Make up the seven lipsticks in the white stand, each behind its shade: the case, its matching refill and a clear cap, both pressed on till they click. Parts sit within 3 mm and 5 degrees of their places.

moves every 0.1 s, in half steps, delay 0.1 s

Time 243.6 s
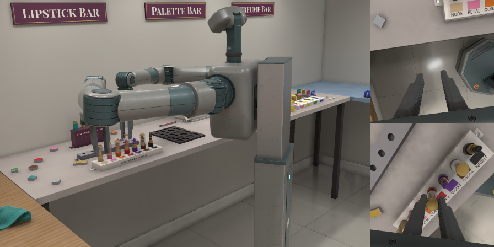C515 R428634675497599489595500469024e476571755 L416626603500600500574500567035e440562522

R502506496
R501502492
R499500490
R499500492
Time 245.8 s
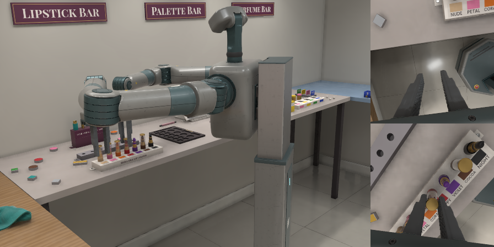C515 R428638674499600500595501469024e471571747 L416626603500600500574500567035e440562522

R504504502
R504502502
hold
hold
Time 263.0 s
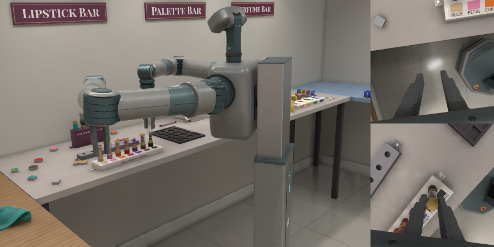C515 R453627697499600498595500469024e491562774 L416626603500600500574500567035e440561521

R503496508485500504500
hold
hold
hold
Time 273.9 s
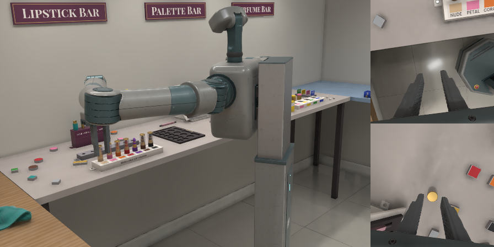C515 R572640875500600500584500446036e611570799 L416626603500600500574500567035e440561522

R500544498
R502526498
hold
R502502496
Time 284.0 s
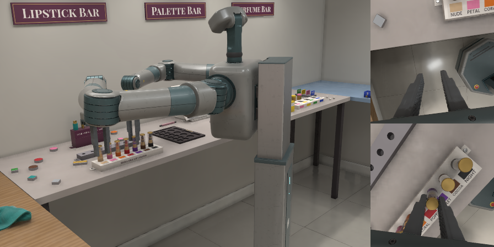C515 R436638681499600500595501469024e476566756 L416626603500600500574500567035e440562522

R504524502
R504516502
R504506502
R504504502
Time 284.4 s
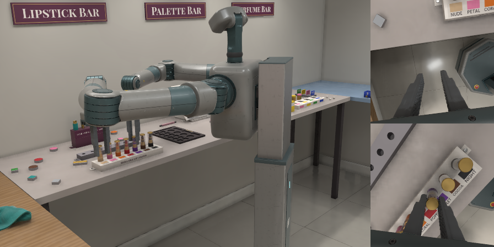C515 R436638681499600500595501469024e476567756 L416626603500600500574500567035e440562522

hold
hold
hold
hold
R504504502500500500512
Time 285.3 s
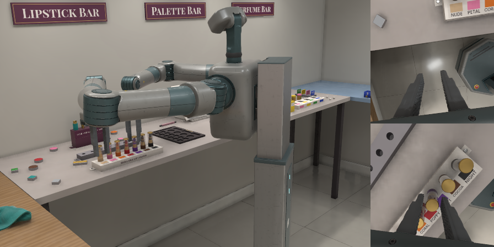C515 R436639681500600500595500469036e476567756 L416626603500600500574500567035e440562522

R502472500
R502446500
R507414505
R513392510
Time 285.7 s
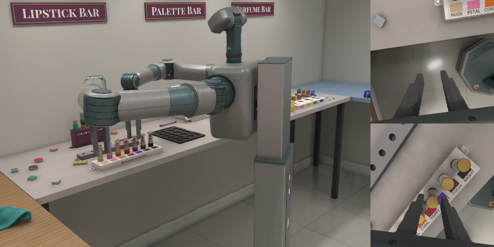C515 R436634681500600500595500469036e477565756 L416626603500600500574500567035e440562522

R526382521
R540386535
R562408554
R578436568e560460570
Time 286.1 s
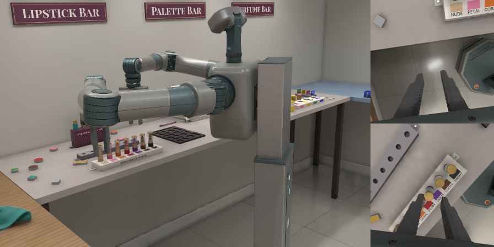C515 R440617684499600500595501469036e479555759 L416626603500600500574500567035e440562522

R590464575
R588482575
R577494564
R561498550
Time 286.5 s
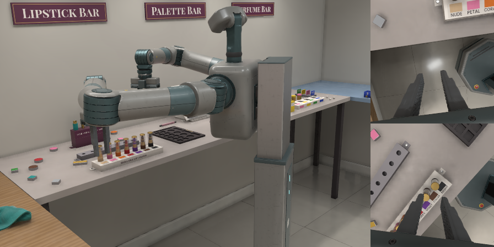C515 R453610696499600500595501469036e489550771 L416626603500600500574500567035e440562522

R538500533
hold
hold
hold
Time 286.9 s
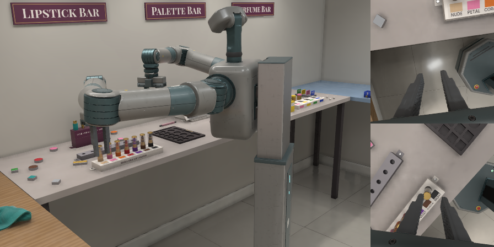C515 R458611701499600500595501469036e496550777 L416626603500600500574500567035e440562521

hold
hold
hold
hold
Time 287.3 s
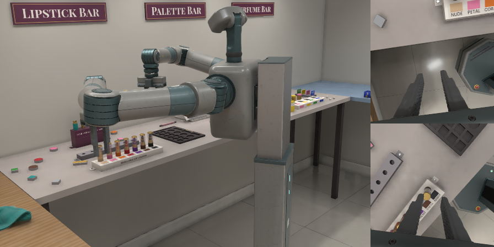C515 R459611701500600500595500469036e496550777 L416626603500600500574500567035e440562521

hold
hold
hold
hold
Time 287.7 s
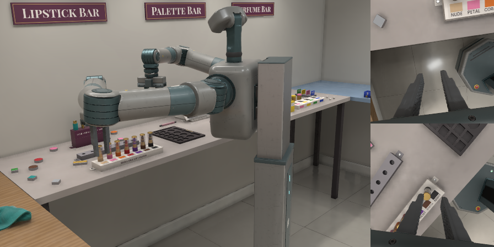C515 R459611701500600500595500469036e496550777 L416626603500600500574500567035e440562521

done
